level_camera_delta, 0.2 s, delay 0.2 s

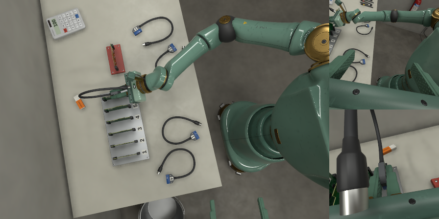R -199 945 185, -89 41 -19, -21 -1 98, 10. L 181 671 -157, -1 47 88, 99 -13 8, 110. Camera 1028, -1 99 13, 100 1 0

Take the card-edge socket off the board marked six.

R503495501500500503490 L500500501500500500500
